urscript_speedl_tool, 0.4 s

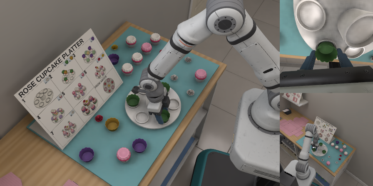R 84 1038 663, 25 96 -8, 32 -1 95, 56. Camera 1096, -1 80 60, 100 1 0

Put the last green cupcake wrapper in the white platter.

speedl(in_tool([0.005, 0.000, 0.014, 0.00, 0.00, 0.00]), a=5)
rq_move(87)
